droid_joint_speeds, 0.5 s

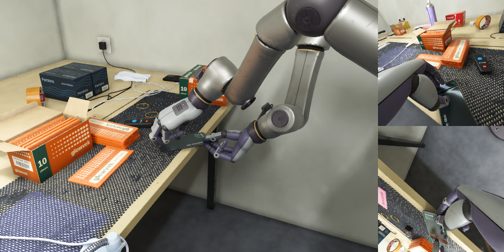R joints -24 71 108 -145 52 -34, 617 77 0, 99 17 -3, -1 -11 -99, 0, tips 17 44 136, 23 57 138, 6 56 138, -11 28 71. L joints -6 55 98 -107 38 157, 698 164 33, 27 -25 -93, -61 -79 4, 31, tips 17 -29 137, 25 -75 135, 5 -78 137, -11 -31 88. Camera 255 823 469, 45 -77 -45, -87 -50 0

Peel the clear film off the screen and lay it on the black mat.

[0.00, 0.00, 0.00, 0.00, 0.00, 0.00, 1.00, 0.000, 0.000, 0.000, 0.000, 0.000, 0.000, 0.000, 0.000, 0.000, 0.000, 0.000, 0.000, 0.00, 0.00, 0.00, 0.00, 0.00, 0.00, 0.66, 0.000, 0.000, 0.000, 0.002, -0.025, 0.000, 0.000, -0.002, 0.002, 0.000, 0.000, 0.000]
